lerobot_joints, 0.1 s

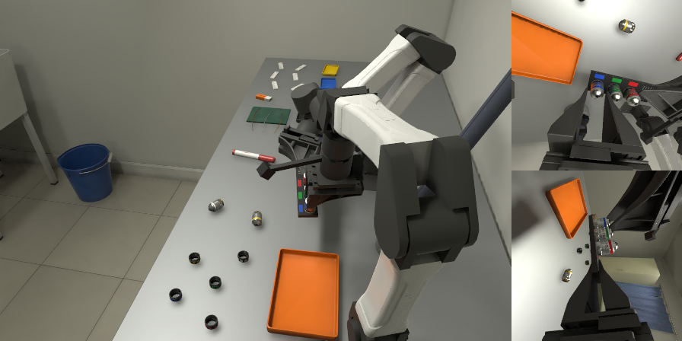R joints 20 -30 165 -22 37 66, 221 -70 133, 25 94 -23, -4 25 97, 7. L joints 68 -9 108 67 86 -100, 202 38 151, 3 -25 -97, 21 -95 25, 31. Camera 153 681 687, 19 -79 -59, -98 -22 -3
{"right_j1.pos": 20.3, "right_j2.pos": -30.2, "right_j3.pos": 164.6, "right_j4.pos": -22.1, "right_j5.pos": 37.2, "right_j6.pos": 66.0, "right_grip.pos": 10, "left_j1.pos": 67.7, "left_j2.pos": -9.2, "left_j3.pos": 107.7, "left_j4.pos": 67.4, "left_j5.pos": 86.1, "left_j6.pos": -99.7, "left_grip.pos": 41}

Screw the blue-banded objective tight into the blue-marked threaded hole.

{"right_j1.pos": 20.3, "right_j2.pos": -30.2, "right_j3.pos": 164.6, "right_j4.pos": -22.1, "right_j5.pos": 37.2, "right_j6.pos": 66.0, "right_grip.pos": 0, "left_j1.pos": 67.6, "left_j2.pos": -6.2, "left_j3.pos": 104.2, "left_j4.pos": 67.7, "left_j5.pos": 86.1, "left_j6.pos": -78.6, "left_grip.pos": 41}
